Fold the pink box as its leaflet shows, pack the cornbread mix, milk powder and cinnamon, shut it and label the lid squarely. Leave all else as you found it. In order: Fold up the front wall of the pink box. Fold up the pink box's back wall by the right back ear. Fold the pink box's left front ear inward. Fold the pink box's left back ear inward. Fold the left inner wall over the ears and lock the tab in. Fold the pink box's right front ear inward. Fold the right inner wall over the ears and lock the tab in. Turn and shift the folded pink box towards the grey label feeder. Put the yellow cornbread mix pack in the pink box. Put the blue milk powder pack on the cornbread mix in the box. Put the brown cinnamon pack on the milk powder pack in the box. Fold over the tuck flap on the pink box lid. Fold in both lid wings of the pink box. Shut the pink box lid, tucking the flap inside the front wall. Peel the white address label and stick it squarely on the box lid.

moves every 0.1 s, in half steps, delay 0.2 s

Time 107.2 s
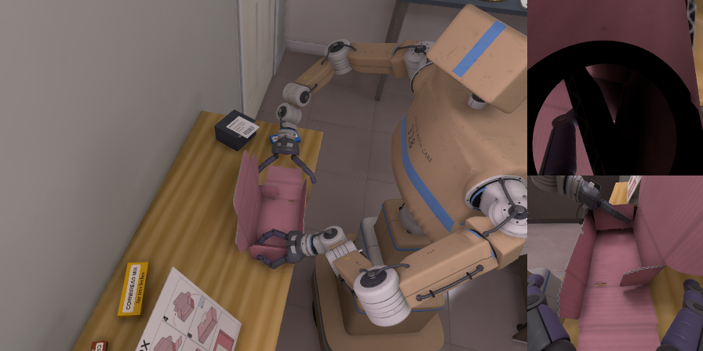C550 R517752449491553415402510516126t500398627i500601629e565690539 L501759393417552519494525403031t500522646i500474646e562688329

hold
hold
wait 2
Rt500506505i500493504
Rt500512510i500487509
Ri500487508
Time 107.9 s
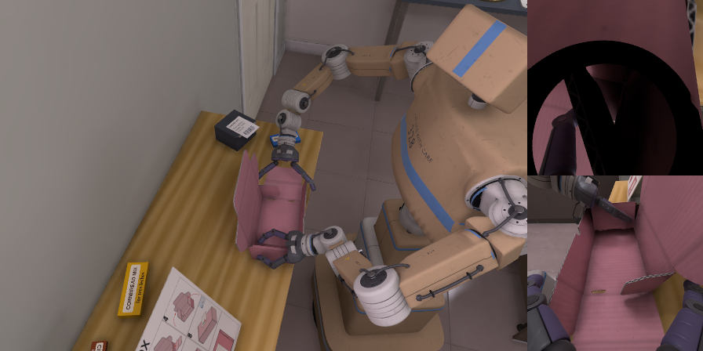C550 R516754446491553415402509516126t500398627i500601629e564692537 L501759393417552519494525403030t500522646i500474646e562688329

Rt500514510i500488508
Rt500513508i500492505
Rt500501500i500494504
Ri500495504
Rt500511505i500481507
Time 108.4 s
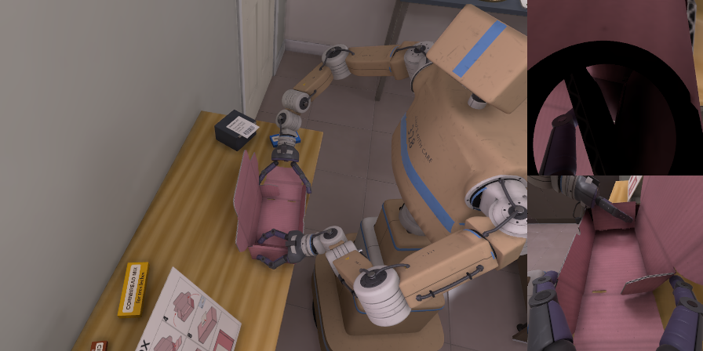C550 R517754446491553415402510516126t500414639i500586640e564692537 L501759393417552519494525403030t500522646i500475646e562688329

Rt500527511i500461510
Rt500540512i500444508
Ri500449505 L506522502
Rt500531508i500455506
Rt500523507i500466507
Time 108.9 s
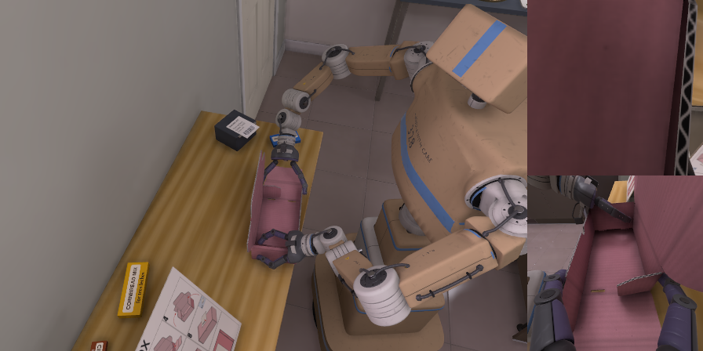C550 R516753447491553416402509517126t500426644i500570646e564692537 L501759393417552518494525403029t500521646i500476646e562688329

R502500494t500515506i500479507
Rt500508503i500489504
Rt500505502i500492503 L506520502
Rt500504502i500495502 L506518502
Rt500503501i500497501 L505516504e500518519
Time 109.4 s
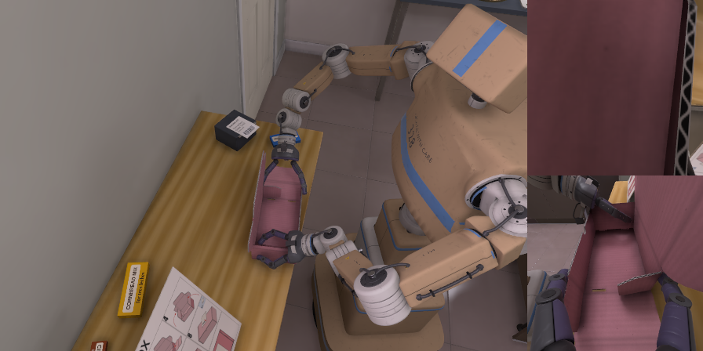C550 R516753447491553415402509516126t500425645i500572647e564691537 L501759393416552518494525403029t500521646i500476646e562688329

Rt500502501i500499500 L505514504e503520516
Ri500499500 L506510502
Rt500502501i500499501 L503508503
Rt500502501
hold
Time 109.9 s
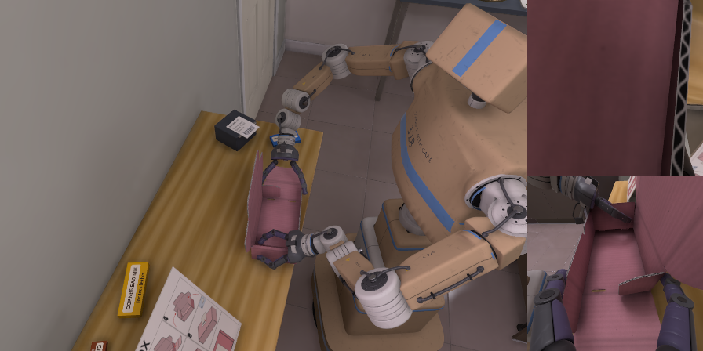C550 R516753446491553415402510516126t500423644i500576645e564691537 L501759393417552518494523403029t500521646i500476646e563690328

Rt500502501i500496502
hold
Rt500502501
hold
Rt500502501i500496502
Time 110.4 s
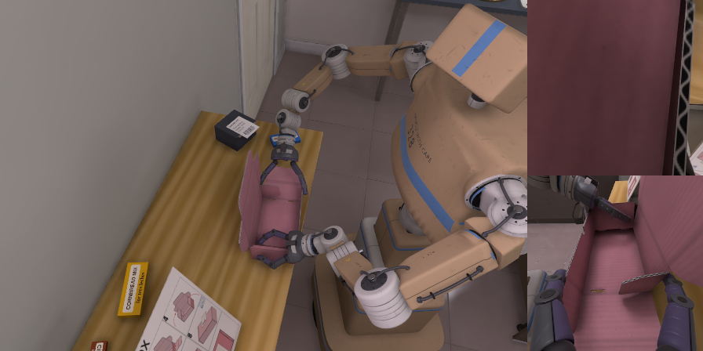C550 R516753446491553415402509516126t500422644i500579644e564691537 L501759393416552518494524403029t500521646i500476646e563690329

R506498496t500501500i500499500
R506498494t500499499i500501499
R506500494t500498499i500501499
hold
R506498496
R506498496
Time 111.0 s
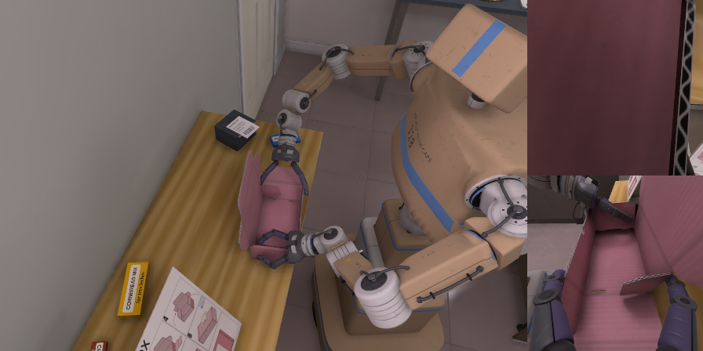C550 R517754446491553415402509516126t500419643i500582642e564692537 L501759393416552518494524403029t500521646i500476646e563690329

hold
Rt500506503i500492504
Rt500510505i500486506
Rt500514505i500479507
Rt500514505i500475508
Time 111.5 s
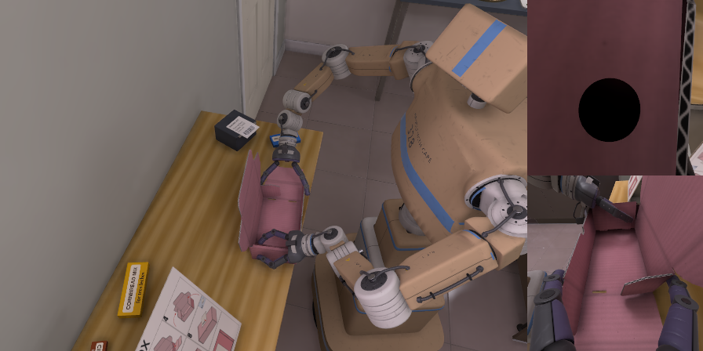C550 R517754446491553415402509517126t500422644i500582642e564692537 L501759393416552518494524403029t500521646i500476646e563690329

R504498495
Rt500513504i500478506
Rt500509503i500484505
Rt500504501i500491503 L501508503497502501500
Rt500501500i500495502 L499506504490506491500
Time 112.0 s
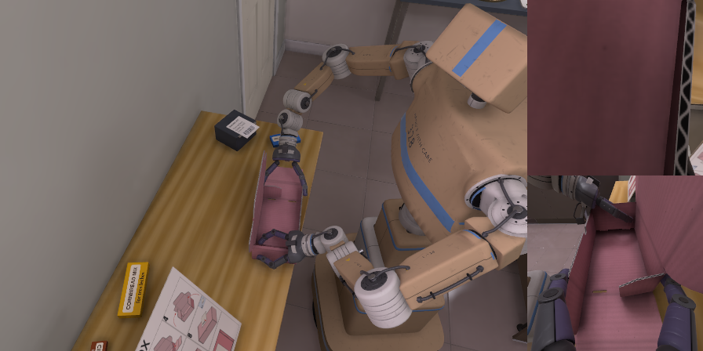C550 R517753446491553415402509517126t500428646i500575645e565692537 L501759393416552518494524403029t500521646i500476646e563690329

Rt500499500i500497502 L496502505485510482500
Ri500499501 L494498504484510478500
Rt500499500i500499501 L494496504484510478500
Ri500498501 L496496505483510475500
Ri500498501 L499496504487506481500
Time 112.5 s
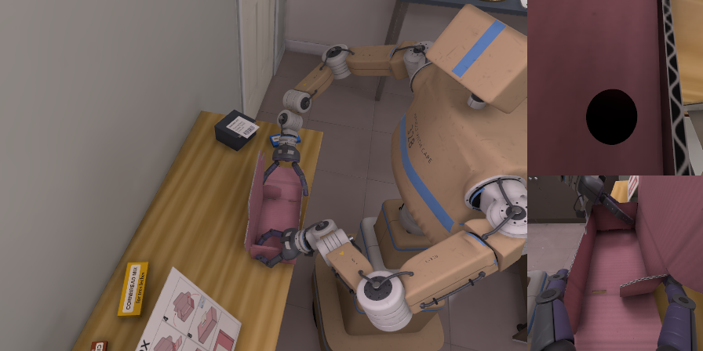C550 R517753446491553416402509517126t500424645i500578644e565692537 L499759393427567516489512401026t500521646i500477645e563690328

Rt500499500 L502496501495502490500i500501500
hold
hold
Rt500501500i500497501
L502498501498500499500t500494498i500506499
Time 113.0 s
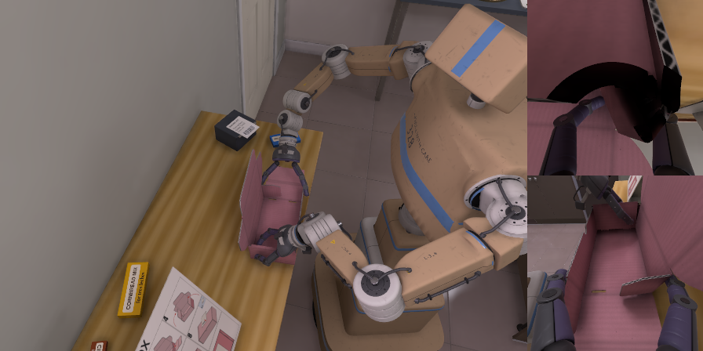C550 R517754446491553416402510517126t500422645i500581643e565692537 L499759393434574514487507401026t500520646i500477645e561689331

L501500498494500500500t500489496i500513496
Rt500503501i500491504 L499502496490500499500t500483493i500522492
Rt500507502i500485506 L499504496488500498500t500479491i500526489
Rt500512504i500477508 L501502498490500499500t500479490i500526487
Rt500515505i500471509 L501502498491500497500t500478489i500528485
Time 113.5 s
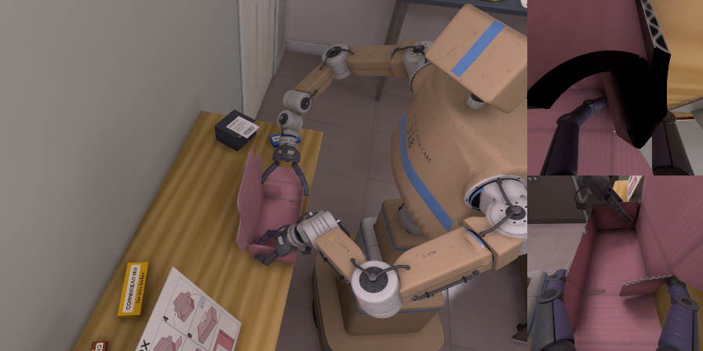C550 R517754446491553416402510517126t500423644i500581643e565692537 L499760393435575509487501401012t500514644i500485644e560689334

Rt500516505i500469509 L501502496492500497500t500477487i500531481
Lt500477487i500533480
Rt500514505i500472508 L501502496t500474485i500536478
Rt500512504i500475508 L501500496503500499500t500474486
Rt500510503i500478507 L502498494507500498500
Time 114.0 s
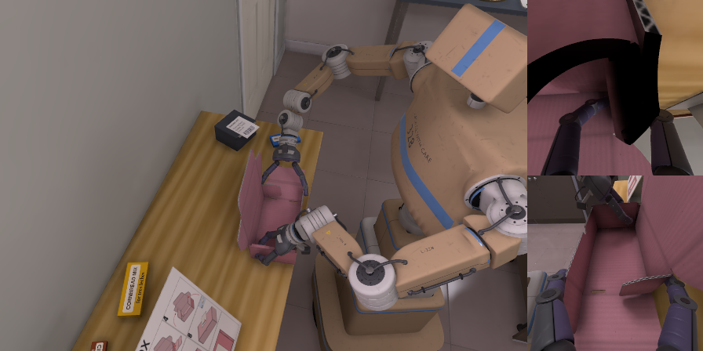C550 R517754446490553416402509517126t500425645i500579643e565692537 L498760392435576505487496401007t500511642i500488643e560689336

Rt500508503i500481506 L501496496511500499500
Rt500507503i500484506 L503496497513500500500
Rt500506502i500486505 L503494497513500498500
Rt500506502 L503492497513500498500t500476486i500537476
Ri500487505 L501492498513500500500
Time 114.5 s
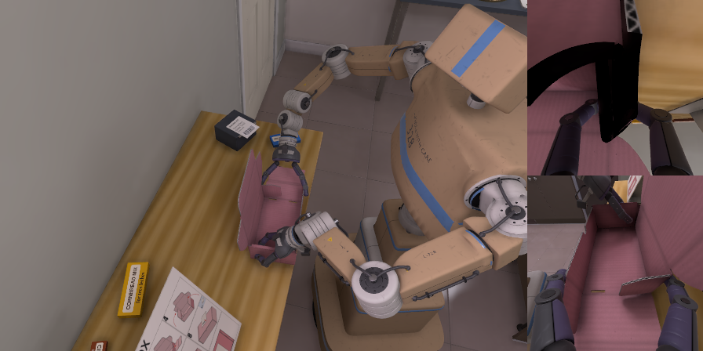C550 R517754446491553416402510517126t500423645i500579643e565692537 L498760391437576512487505401006t500509643i500487644e561689331

L501492498511500499500
Rt500507503i500484506
Ri500483506
Rt500508503
hold
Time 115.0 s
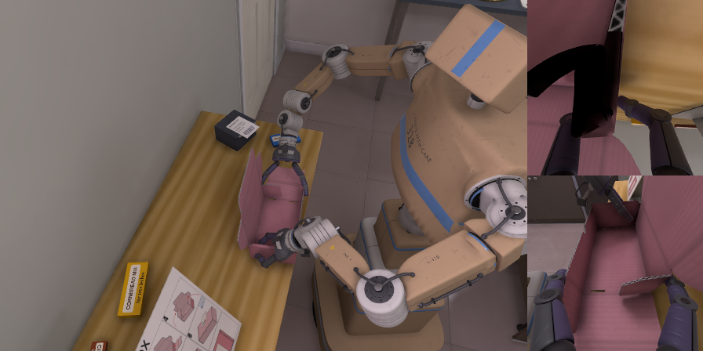C550 R517754446490553416402509517126t500423645i500579643e565692537 L498759391437576517487511401006t500509643i500486644e562689328

Rt500497499i500490504 Lt500477487i500538474
Rt500495499i500489505
Rt500493498
hold
Rt500502501i500490504
Rt500508504
hold
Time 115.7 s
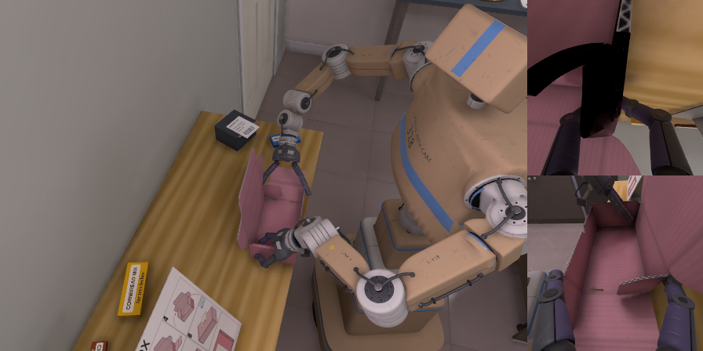C550 R517754446490553416402509517126t500415642i500576645e565692537 L498759391437576517487511401006t500509643i500486644e562688328

hold
Rt500507501
Rt500504499i500490504
Rt500503498
Rt500505500
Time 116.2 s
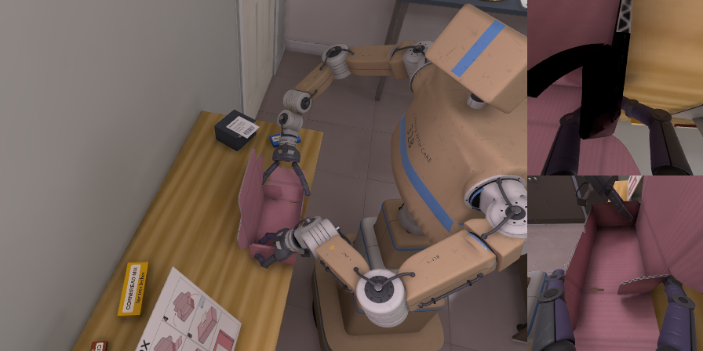C550 R517754446490553416402509517126t500421643i500578645e565692537 L498759391437576517487511401006t500509643i500486644e562688328

Rt500505502
hold
Lt500482491i500533479
Lt500488495i500526486
L502498501498500499500t500494498i500518491
L502502501491502501500t500497500i500511495e491494516
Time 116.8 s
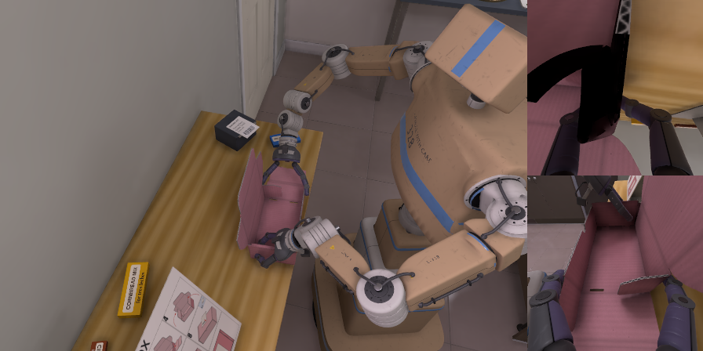C550 R517754446490553416402509517126t500422643i500578645e565692537 L498759391437576517487511401007t500510643i500486644e562688328

L502504501486504504500t500499500i500508496
L502504501484504503500t500499500i500506497
L502504501485502501500t500499500i500504498
L502506501485502501500t500500501i500503499
L502506501487504502500i500502499
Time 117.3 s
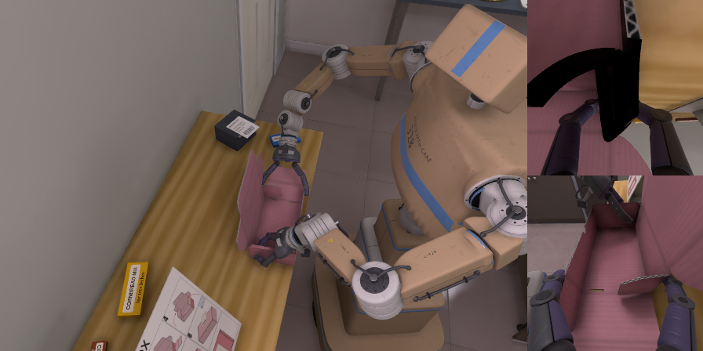C550 R517754445490553416402509517126t500422643i500578644e565692537 L498760392436576510484499401011t500513645i500485644e560688333

L503504499491502501500i500501500
Lt500499499i500499501
hold
Li500499501
Rt500502501i500494503 Lt500498500i500501501
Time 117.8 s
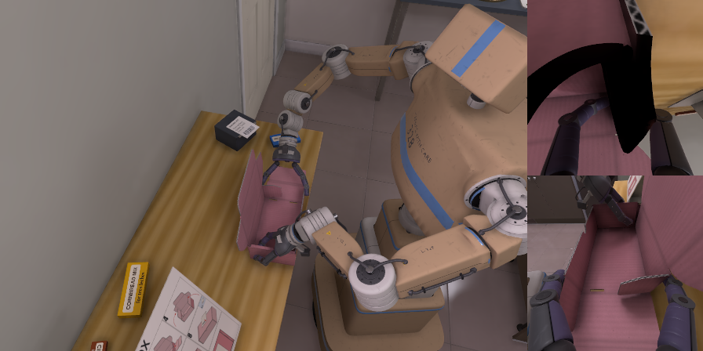C550 R517754445490553416402509517126t500422643i500578644e565692537 L498761392435576506483493402013t500514645i500485644e559688336

Rt500501500i500499500
Ri500499500 Li500502500
hold
Ri500498501 Lt500498500
R504496499t500508504i500495502
Rt500514506i500486505
Rt500525508i500467509
Rt500537507i500444508
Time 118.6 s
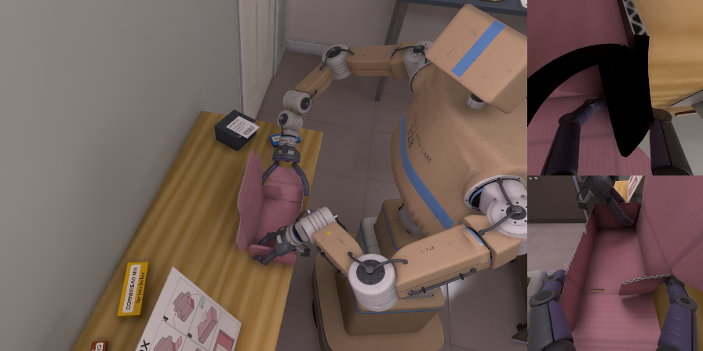C550 R517754445491553416402509517126t500424644i500580643e565692537 L498761392435576506483493402013t500514646i500484645e559688336

Rt500542505i500436505
Rt500538504i500446504 Lt500497499
Rt500529504i500458506
Rt500521504i500470507
Rt500513503i500482505
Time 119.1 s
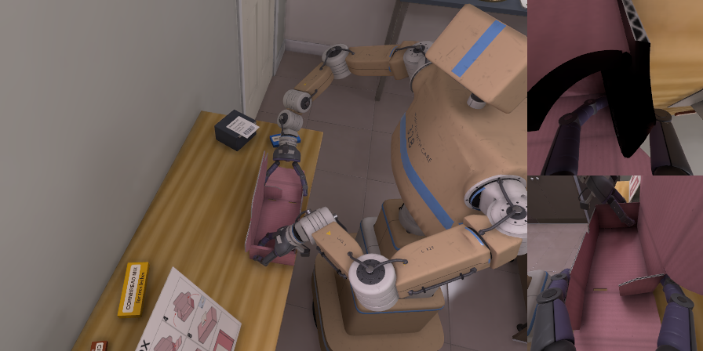C550 R518753446491553415402509516126t500430647i500574646e565692537 L498761392435576505483493402013t500514646i500484645e559688336

Rt500508502i500489504
Rt500505501i500493502 L503500499t500491496i500511496
R503498497t500504501i500495502 L501500496504500499500t500480490i500526487
Rt500503501i500497501 L500498494507500498500t500470482i500538475
L500496494509500499500i500535477
